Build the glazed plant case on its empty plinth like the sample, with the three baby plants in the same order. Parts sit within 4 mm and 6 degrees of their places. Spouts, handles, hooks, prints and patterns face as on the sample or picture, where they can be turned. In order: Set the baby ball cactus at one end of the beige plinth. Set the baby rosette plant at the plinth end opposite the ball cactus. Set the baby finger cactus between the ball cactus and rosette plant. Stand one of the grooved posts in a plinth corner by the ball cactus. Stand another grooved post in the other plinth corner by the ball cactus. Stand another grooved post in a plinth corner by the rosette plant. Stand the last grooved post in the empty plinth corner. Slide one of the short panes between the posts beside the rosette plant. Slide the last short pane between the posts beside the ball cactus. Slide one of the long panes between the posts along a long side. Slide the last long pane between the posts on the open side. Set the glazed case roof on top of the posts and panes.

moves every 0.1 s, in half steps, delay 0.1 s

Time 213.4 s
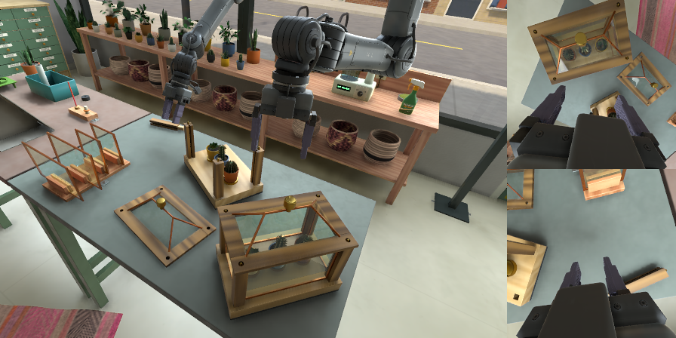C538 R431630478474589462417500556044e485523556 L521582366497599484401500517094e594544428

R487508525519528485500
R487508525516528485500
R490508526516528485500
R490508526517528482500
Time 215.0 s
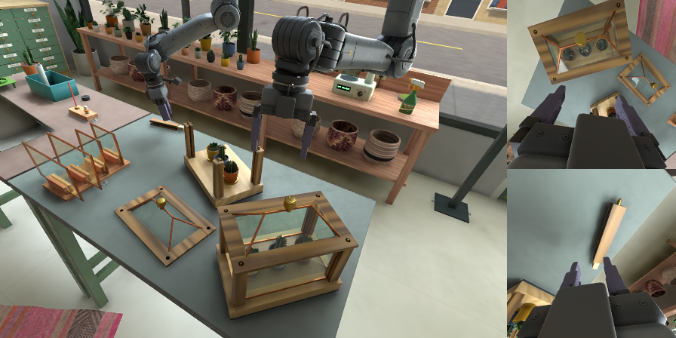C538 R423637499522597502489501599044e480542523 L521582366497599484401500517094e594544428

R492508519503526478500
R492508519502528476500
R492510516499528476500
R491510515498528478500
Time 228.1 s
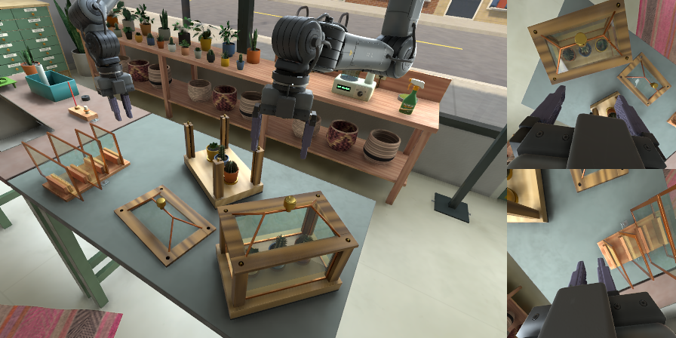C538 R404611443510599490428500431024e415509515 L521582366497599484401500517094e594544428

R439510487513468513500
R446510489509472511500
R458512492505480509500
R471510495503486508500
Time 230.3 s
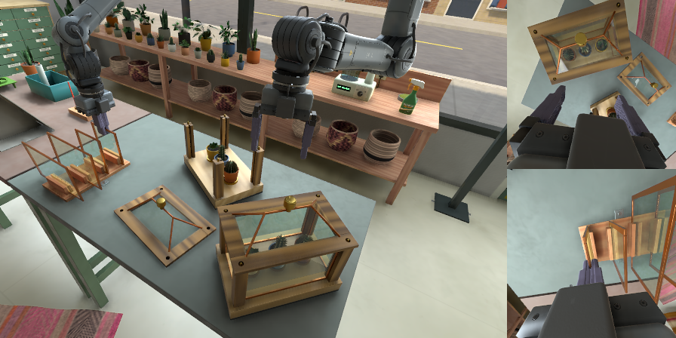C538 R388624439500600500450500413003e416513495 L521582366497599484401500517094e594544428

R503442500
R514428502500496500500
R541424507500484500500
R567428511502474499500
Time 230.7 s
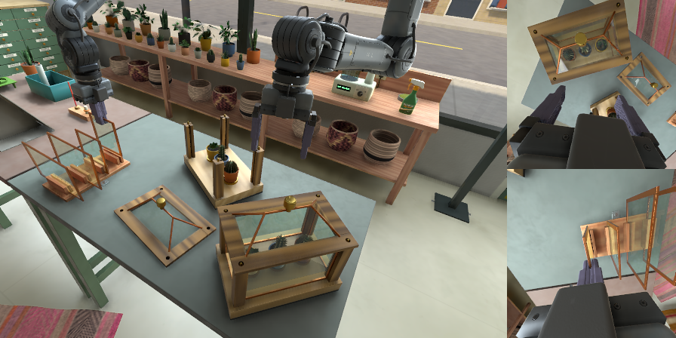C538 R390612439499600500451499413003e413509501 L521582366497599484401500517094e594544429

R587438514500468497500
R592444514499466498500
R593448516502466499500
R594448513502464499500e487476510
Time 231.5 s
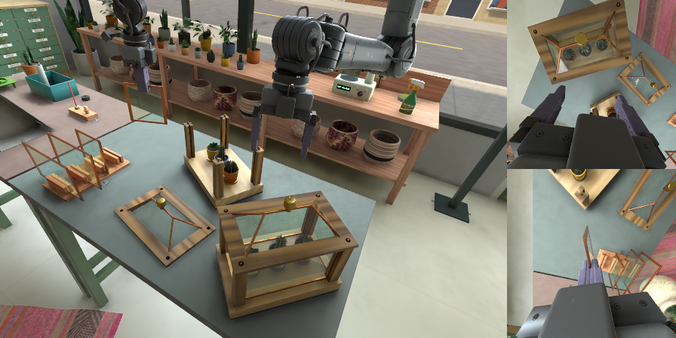C538 R425587445499600499495499400003e407496512 L521582366497599484401500517094e594544428

R599472514502462499500e489486453
R599484514502462499500e495496441
R599490514502462499500e499500427
R598494515500464500500e503500416
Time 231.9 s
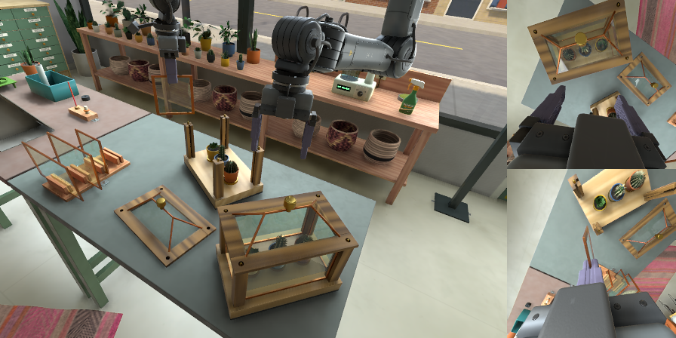C538 R449580448500600500527500404003e404493502 L521582366497599484401500517094e594544428

R583504512500470500500e509502417
R565510508502476499500e512502427
R543510507502484499500e511500449
R525508506500490500500e507500469
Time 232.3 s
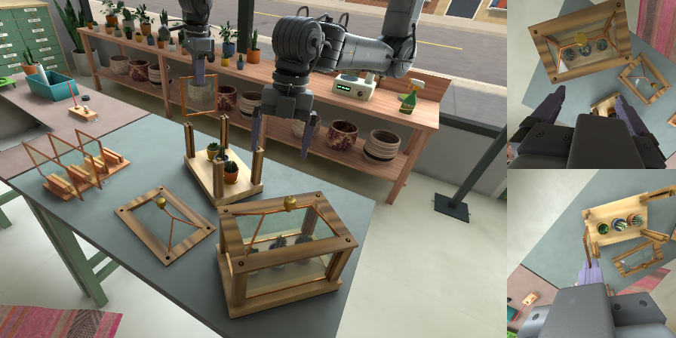C538 R467580451500600500548500412003e406493485 L521582366497599484401500517094e594545428

R511506501e502500486
hold
R500498500
hold
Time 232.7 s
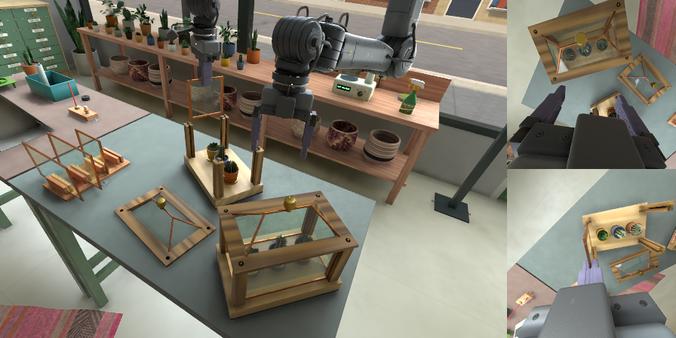C538 R471581451500600500552500415003e407493480 L521582366497599484401500517094e594544428

hold
hold
hold
R500508500
R500514500e498496497
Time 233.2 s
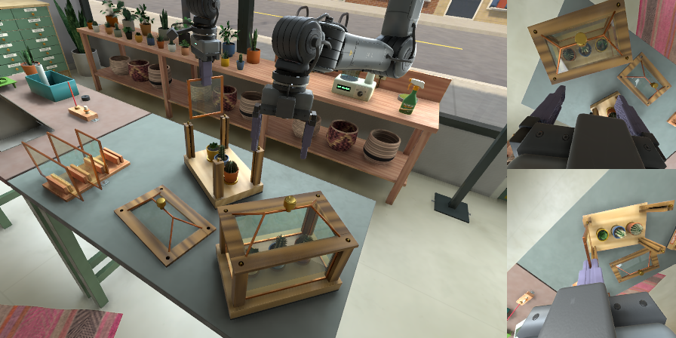C538 R471581451500600500552500415003e407493480 L521582366497599484401500517094e594544428

R500514500e498492494
R499512498e499496496
R500512500e499498498
R500510500
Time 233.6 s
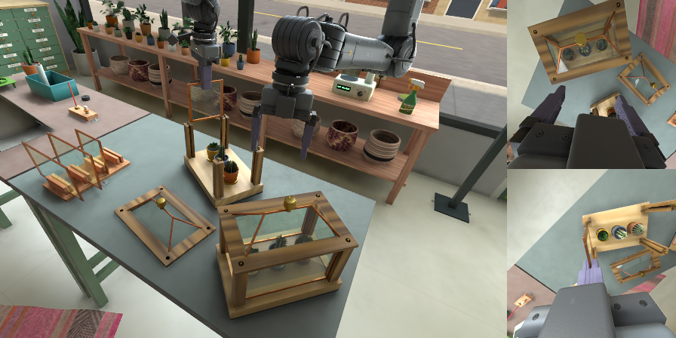C538 R471585451500600500552500415003e407493480 L521582366497599484401500517094e594544428

R500508497
R500508500
R501510502
R500512500
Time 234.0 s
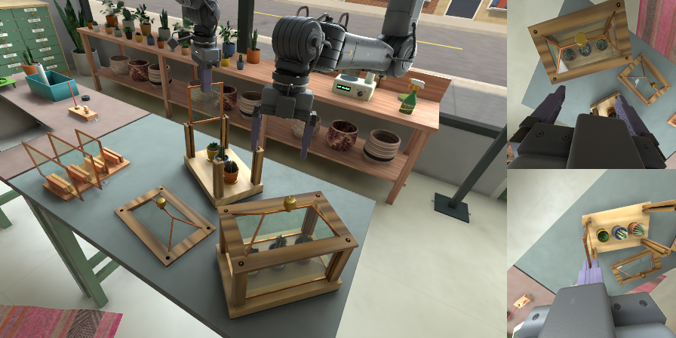C538 R471587451500600500552500415003e407493480 L521582366497599484401500517094e594544428

hold
R500502500
hold
hold
R500512500
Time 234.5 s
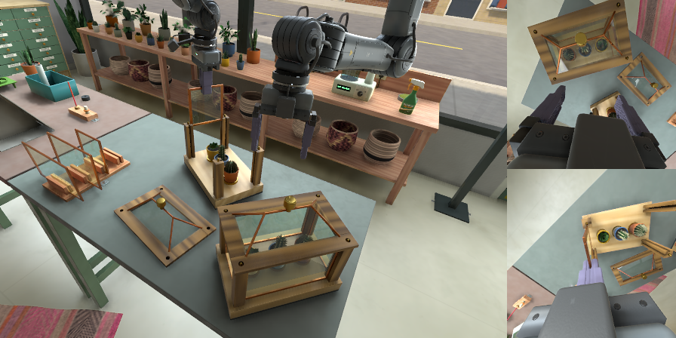C538 R471588451500600500552500415003e407494480 L521582366497599484401500517094e594544428

R500528500
R500544500
R500556500
R500562500
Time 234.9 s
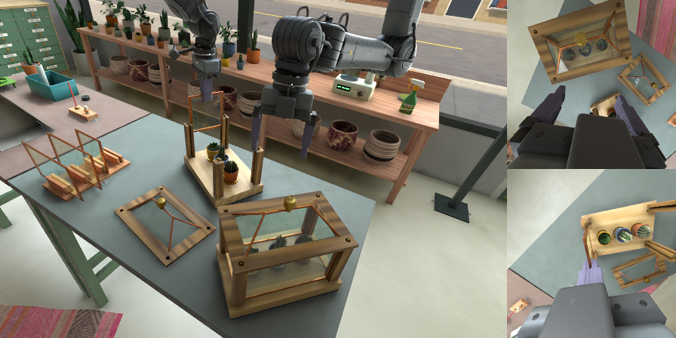C538 R471595451500600500552500415003e408497481 L521582366497599484401500517094e594544428

R500562500
R498560501
R498558501499500498500
R500550500
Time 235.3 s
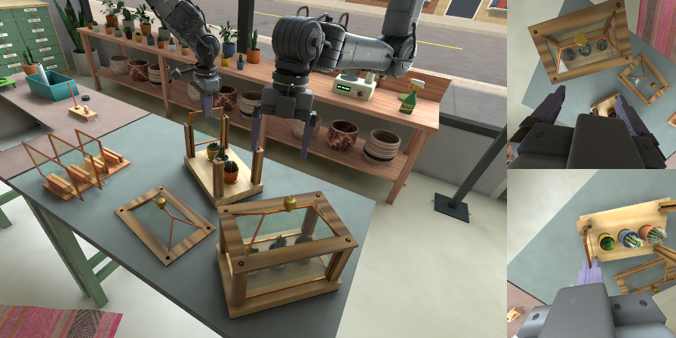C538 R471609451500600500552500415003e411503482 L521582366497599484401500517094e594544428

R500540500e509514493
R500528500
R499518498
R500510500
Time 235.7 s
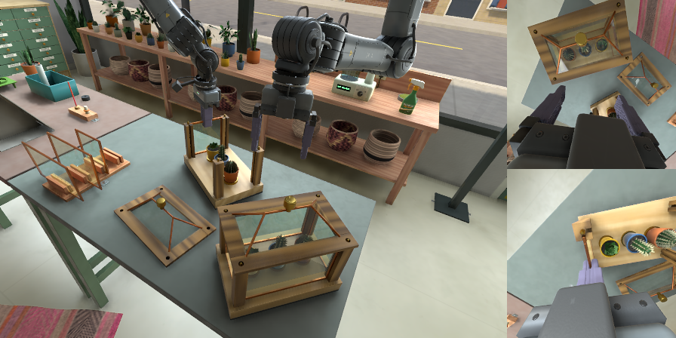C538 R471617451500600500552500415003e413506482 L521582366497599484401500517094e594545428

hold
hold
R500504500500500500521
hold
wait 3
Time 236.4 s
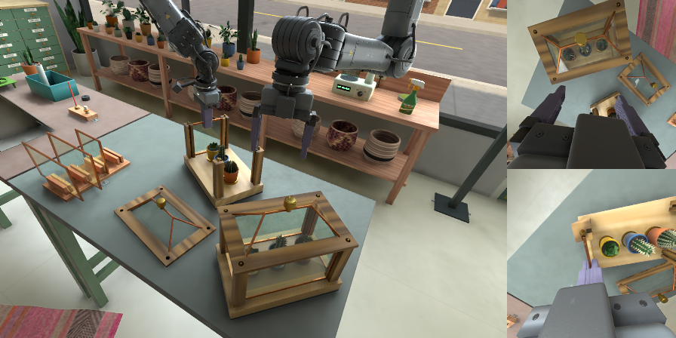C538 R471618451500600500552500415003e414507482 L521582366497599484401500517094e594545428

hold
hold
hold
hold
hold
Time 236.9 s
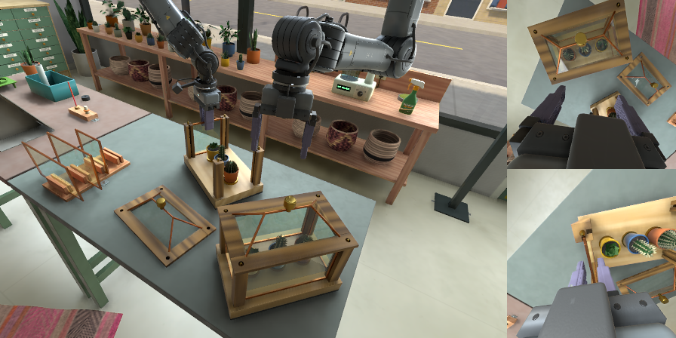C538 R471618451500600500552500415024e414507482 L521582366497599484401500517094e594545428

R499498498
hold
hold
hold
R500484500
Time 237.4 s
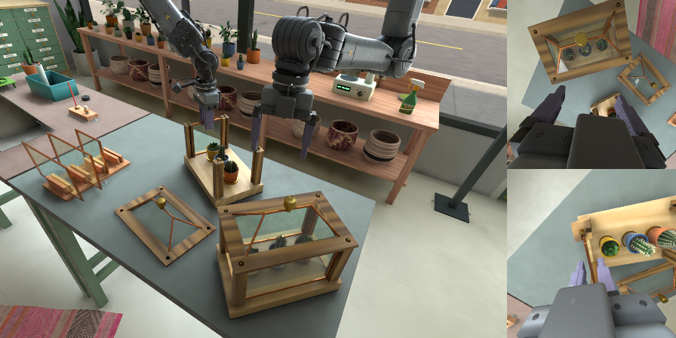C538 R471618451500600500552500415024e413507482 L521582366497599484401500517094e594545428

R499466498
R484452495500506500500
R465446491500512500500
R438452482500522500500
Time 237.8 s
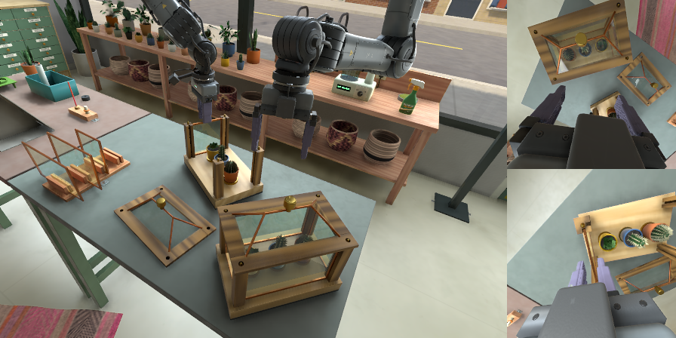C538 R468610450500600500549499413024e411503483 L521582366497599484401500517094e594545428

R415466475500530500500
R402484472500532500500
R400498472500534500500
R400506472502536499500
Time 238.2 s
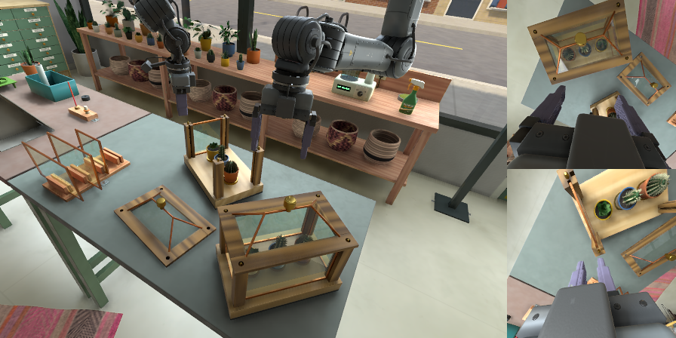C538 R449604445500600499529499404024e405495490 L521582366497599484401500517094e594545429

R398510470500534500500e491478507
R398510470500534500500e494484502
R400510472501534502500
R400512472501534502500
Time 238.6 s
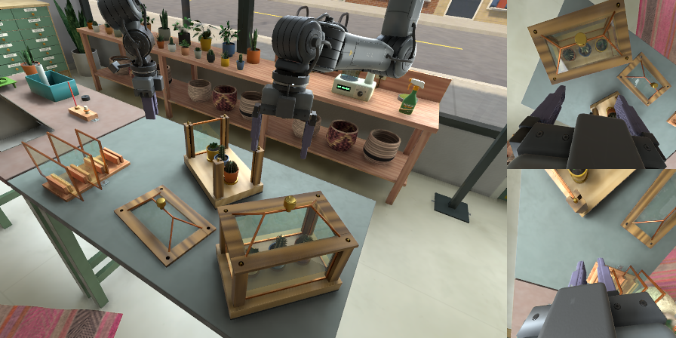C538 R427606439501600500503500400024e403490493 L521582366497599484401500517094e594544428

R401512470500534500500
R400512472498536501500
R400512472498536501500
R401516473500534500500
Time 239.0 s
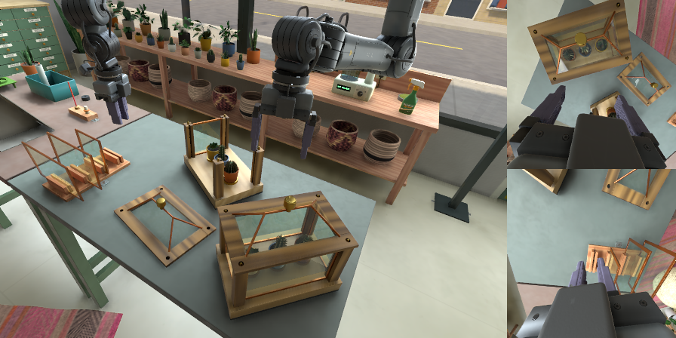C538 R405609433500600500476500403024e404491490 L521582366497599484401500517094e594544428

R404518471500532500500
R420520476501528502500
R438520482500522503500
R459518489498514501500
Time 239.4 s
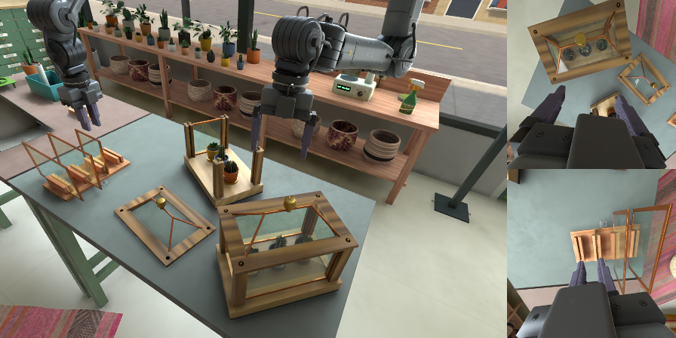C538 R386613427501600500454500411024e407495481 L521582366497599484401500517094e594544428

R475512497500508500500
R489506499
hold
hold
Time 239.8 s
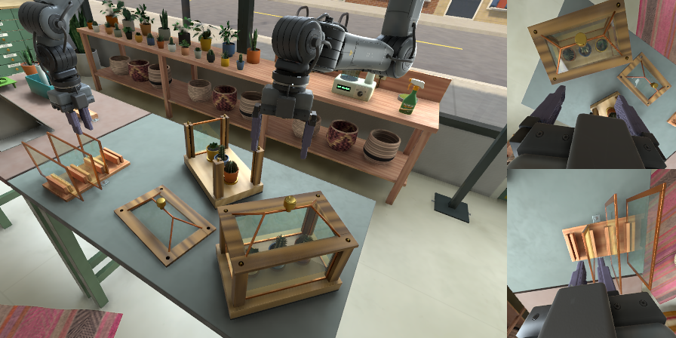C538 R381615426501600500450500414024e410498475 L521582366497599484401500517094e594544428

hold
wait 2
R500510500
R500524500501500502500
R502534499
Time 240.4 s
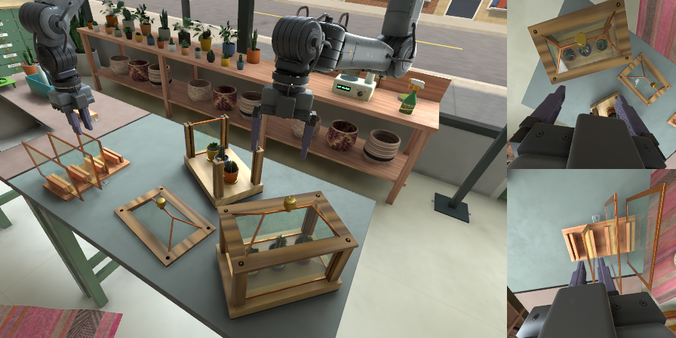C538 R381616426500600500450500414024e411498475 L521582366497599484401500517094e594544428

R502536499498500501476
R500530500
R498518501500500500500
R499508498
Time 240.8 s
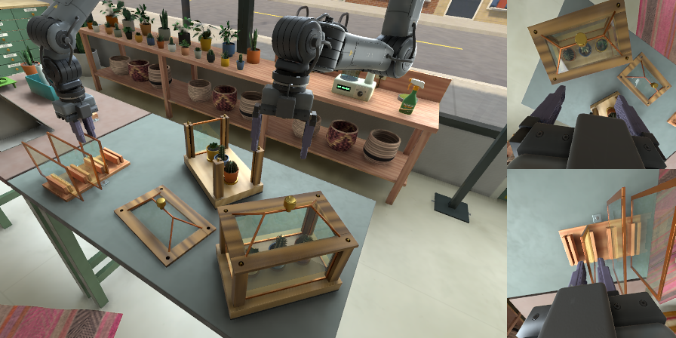C538 R381623427500600500450500414024e416504470 L521582366497599484401500517094e594544428

hold
hold
hold
R501488502
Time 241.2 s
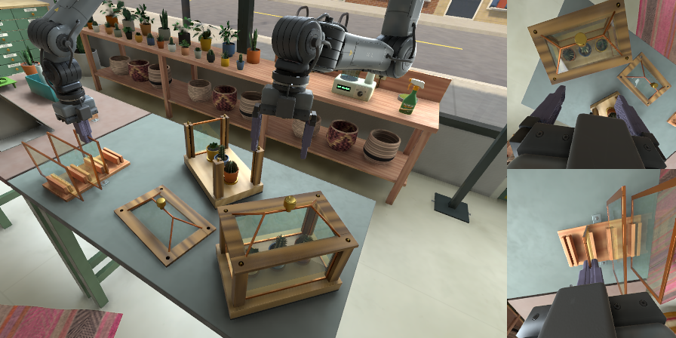C538 R381624426500600500450500413003e417504469 L521582366497599484401500517094e594544428

R501472502
R497450500
R499434498
R500420500e458444540
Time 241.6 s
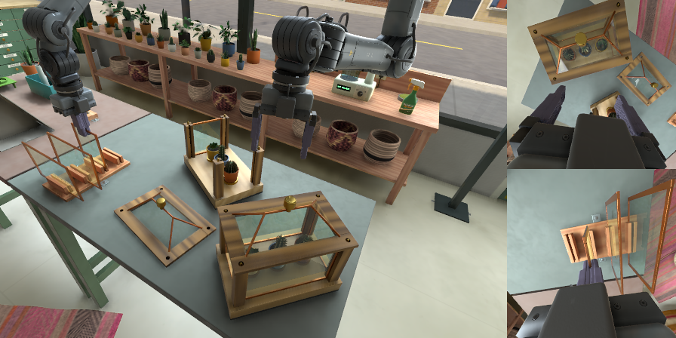C538 R381616426499600500450500414003e412500474 L521582366497599484401500517094e594544429

R501412502
R500408500
R500412500
R500426500
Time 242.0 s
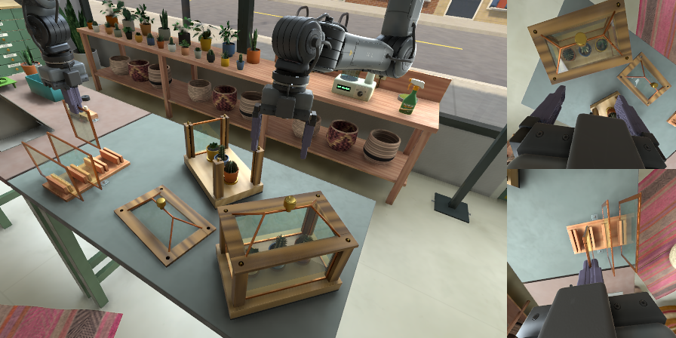C538 R381597426499600500450499414003e404488483 L521582366497599484401500517094e594544429

R500442500
R502462499
R502478499
R502490499
